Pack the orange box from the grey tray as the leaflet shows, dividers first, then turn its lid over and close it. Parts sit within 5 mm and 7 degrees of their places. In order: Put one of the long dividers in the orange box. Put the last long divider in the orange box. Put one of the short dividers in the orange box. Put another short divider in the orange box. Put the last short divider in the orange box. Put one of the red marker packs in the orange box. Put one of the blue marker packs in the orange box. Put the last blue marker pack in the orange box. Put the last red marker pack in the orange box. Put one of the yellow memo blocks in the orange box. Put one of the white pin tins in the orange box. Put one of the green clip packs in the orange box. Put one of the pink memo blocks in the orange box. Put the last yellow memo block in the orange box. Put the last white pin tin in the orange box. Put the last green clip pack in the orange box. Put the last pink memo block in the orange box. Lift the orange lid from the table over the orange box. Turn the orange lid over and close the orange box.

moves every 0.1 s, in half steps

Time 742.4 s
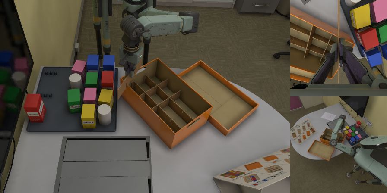C552 R504716447500600500410500543002e565686504

R608492456499514498500e526510525
R608494456500514500500e521498528
R606494457500512500500e514484529
R606490457499512498500
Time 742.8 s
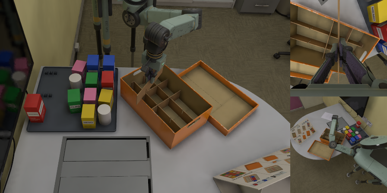C552 R527714438499600501414499552002e570686510

R608490456497514499500
R605494455499514498500
R603496456499514498500
R595512458499512498500
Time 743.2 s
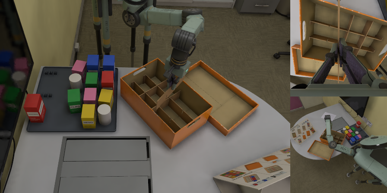C552 R549713429499600501420499560002e570686510

R584532466499510498500
R552544478499508498500
R521546489
R500528496
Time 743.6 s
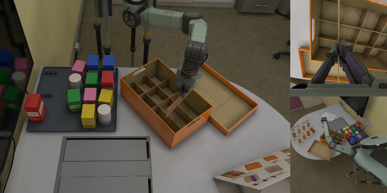C552 R558721425500600500423500564002e571691509

R499512498
hold
hold
R498524501
R498550501500504500500e514506518
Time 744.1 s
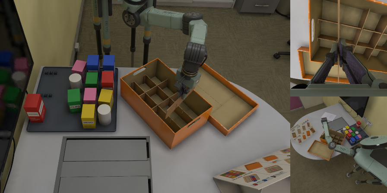C552 R558723425500600500423500564002e572692509

R500566500500512500500e515510517
R500560500498520501500
R500558500498524501500
R500558500500524500500
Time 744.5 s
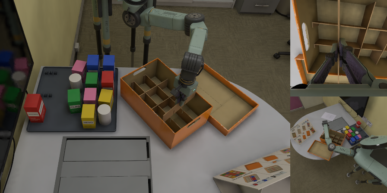C552 R558736425500600500431500573002e575696512

R500552500500516500500
R500546500
R500540500
R500536500500500500500
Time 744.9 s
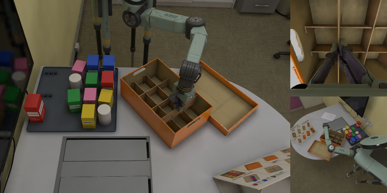C552 R558746425500600500437500577002e577701512

R500528500
R500526500
R500524500
R500524500
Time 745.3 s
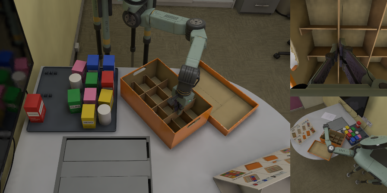C552 R558752425500600500437500577002e578704512

R500526500
R500530500
R500532500
R500528500
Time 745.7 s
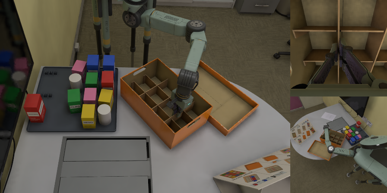C552 R558758425500600500437500577002e579707513

R500518500
hold
hold
R500500500500500500540
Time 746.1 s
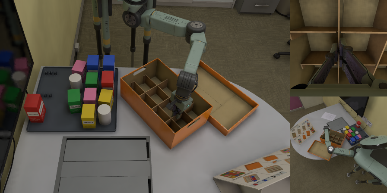C552 R558760425500600500437500577002e579708513

R500500500500500500540
R500500500500500500540
R500500500500500500540
R500500500500500500540
